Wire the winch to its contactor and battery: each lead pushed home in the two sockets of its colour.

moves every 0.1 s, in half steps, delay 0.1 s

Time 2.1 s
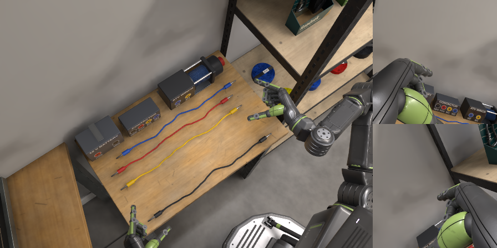C569 R555750366410538524520486597072t515488623i515605624m506544574r490540566l479539560e648765374 L478770280530538587583535456072t515512623i515395624m506456575r490460566l479461560e507825192

R504458500e500462500 L502458498e500460500
R504450500e500456500 L502450498e498454502
R502448498e500454498 L502446498e498450502
R502452498e498456500 L502452500e498456500
R502454498e500458500 L502456500e500458500
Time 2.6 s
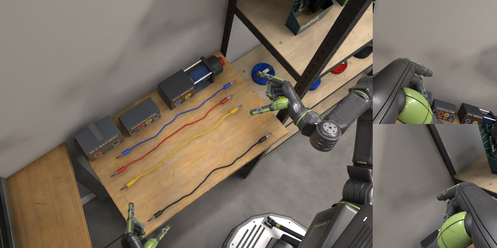C569 R555738366411538524520486597072t515488623i515606624m506544574r490540566l479539560e648753373 L478757280530538587583535456072t515512623i515394624m506456575r490460566l479461560e507813192

R502454500e500458500 L502456498e500458500
R504456498e500460500 L504456498e500460500
R504462498e500462500 L504460500e502462500
R502460498e500460500 L502458500e500460500
R502460500e500462500 L502460498e500462500
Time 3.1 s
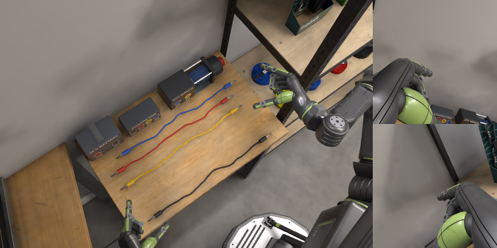C569 R555726366410538524520486597072t515488623i515606624m506544574r490540566l479539560e648742373 L478746280530538587583535456072t515512623i515394624m506456575r490460566l479461560e507802192

R502460500e500464500 L502460498e500464500
R504462498e500464500 L502462500e500464500
R504462498e500464500 L502462500e500464500
R502466500e500466502 L504466498e502468500
R502476500e502470502 L504476498e506476498
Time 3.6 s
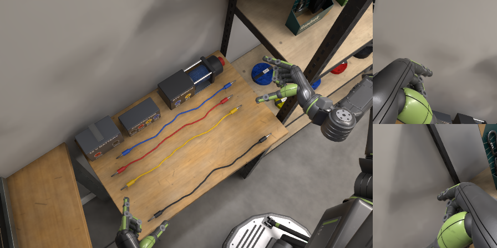C569 R555718366410538524520486597072t515488623i515606624m506544574r490540566l479539560e648732373 L478737280530538587583535456072t515512623i515394624m506456575r490460566l479461560e507792192

hold
hold
hold
hold
hold
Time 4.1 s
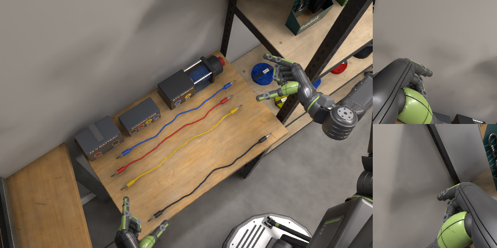C569 R555717366410538524520486597072t515488623i515606624m506544574r490540566l479539560e648730374 L478736280530538587583535456072t515512623i515394624m506456575r490460566l479461560e507790192

B501501499
B506507491
B515517476
B525527460
B534535449
B539540442
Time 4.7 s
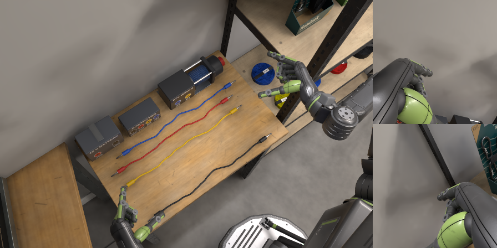C569 R555716369413537534531486594072t515488623i515606624m506544574r490540566l479539560e647729367 L469735292539538584577535447072t515512623i515394624m506456575r490460566l479461560e488790201

B541542439
B540541441
B535536447
B527529457
B518520471
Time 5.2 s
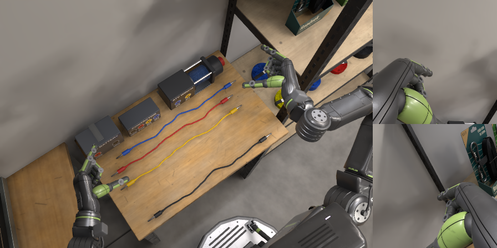C569 R550717376423538551549486586072t515488623i515606624m506544574r490540566l479539560e643730354 L450737318556538573565534432072t515512623i515394624m506456575r490460566l479461560e452790225

B509509487
hold
hold
hold
hold
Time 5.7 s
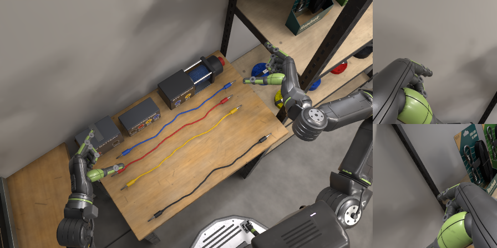C569 R553716376423537553552486585072t515488623i515606624m506544574r490540566l479539560e643730353 L452735321558539572563535431072t515512623i515394624m506456575r490460566l479461560e448790228

hold
hold
hold
hold
hold
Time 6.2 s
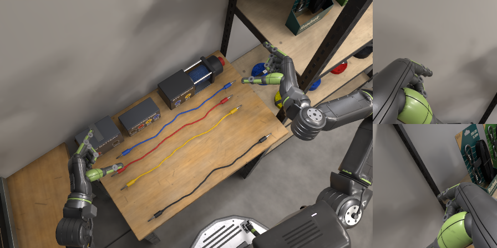C569 R551717376424538553551486585072t515488623i515606624m506544574r490540566l479539560e642730353 L450736321558538572563535431072t515512623i515394624m506456575r490460566l479461560e448790228

R493504492496490502500t500503501i500497501 L502508500503508486500t500497501i500503501
R481512487490478505500t500512501i500489501 L498522502507516467500t500488501i500511501
R473516486487472507500i500489501 L498534504508520455500i500511501
R471518484483468507500t500512500i500487500 L498538502510522449500t500488500i500513500
R471522482479468508500t500511500i500487500 L500540502510524443500t500489500i500513500
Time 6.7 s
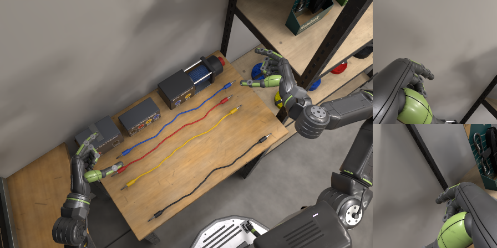C569 R546720374415538536537495593055t515499624i516594625m506544574r490540566l479539560e645734353 L450741322573518566562522425055t515501624i515406625m506456575r490460566l479461560e454800230

R471522482477468510500t500513500i500487500 L502540502509522441500t500487500i500513500
R471524484477470510500t500513500i500487500 L504540504507520441500t500487500i500513500
R473524484475470508500t500511500i500488500 L504540504507520439500t500489500i500512500e552556520
R473526486472472506500t500510500i500494500 L504540504505518439500t500490500i500506500e556554518
R475526488472474506500t500508500i500496500 L506540502503516440500t500492500i500504500e557550512
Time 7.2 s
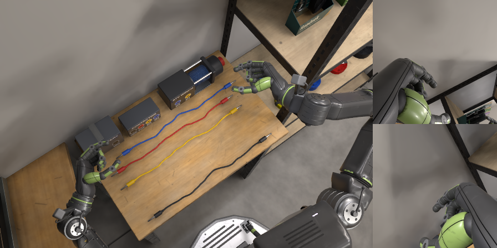C569 R537727368406535501508519598027t515517624i516574625m506543574r490540566l479539560e648740353 L451751322581468549551496414027t515483624i516426625m506456575r490460566l479461560e467815234

R475528488473478508500t500502499i500495499l500500499 L506540502503516440500t500498499i500506499m500500499e559546505
R477530488471480508500t502520495i503476494m500500498r500500498l500500498 L508540501503516438500t502480494i503525493m500500497r500500497l500499498
R477532490471480508500t500507499i500493499m501500500r500500499l500500499 L510540501501514438500t500493499i500507499m500500499r500500499l501500500
R477534490471482508500t502525493i502479493m500500498r500500498l500500498 L510540501501512440500t502475493i502519493m500500498r500500498l501500498
R479536492469486509500t499491502i498512503m500500501r500500501l500500501 L510538501499512440500t499509503i498487504m500500502r500500501l500500501
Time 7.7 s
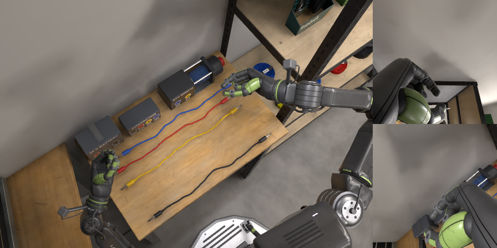C569 R530736365407523472485547587000t516535622i517557622m506543573r490540565l479539558e648746354 L452762323551423538527472408000t516465621i517443622m506456572r490460565l479461559e484827234

R481536491469488510500t499488503 L510538499499514438500
R483538493469490510500m500500502 L510538499497514438500e542522473
R483540493467492513500 L512538499497514438500e535516465
R485542493467496515500 L510538499495514438500
R486544495465498515500 L510538499495514438500t500501500e529512466
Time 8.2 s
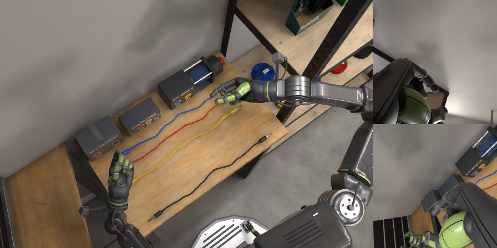C569 R525745363408504460472567569017t515524625i516569625m506543574r490540566l479539559e648752355 L452771324508407536498463407017t515476624i515431626m506456574r490460566l478461559e496833227

R488548495463500515500 L510538499493514440500e519508460
R490550497461504519500 L510538497493514440500e511504459
R492554497458508521500 L510538497491514439500e503498456
R494558498456510522500 L510540497489516439500e488492453
R498560500452512524500 L508540497489516441500e470486450
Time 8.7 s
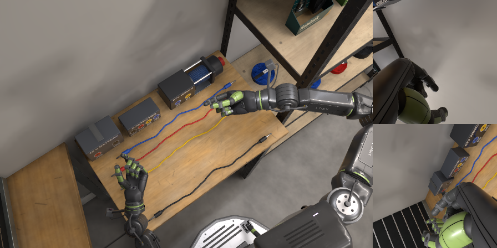C569 R522759363409473468461582542018t515523625i516569625m506543574r490540566l479539559e650761354 L453783324461419545465468412018t515476624i515431626m506456574r490460566l478461559e498833215

R498562502450514526500 L506540498489516441500
R500562502448518526500 L506538498488514445500
R502560504446520526500e497556492 L506538498486510449500
R504556506446520526500e499568488 L504536498484508455500
R509558507446522524500e493558489 L504534498485504459500
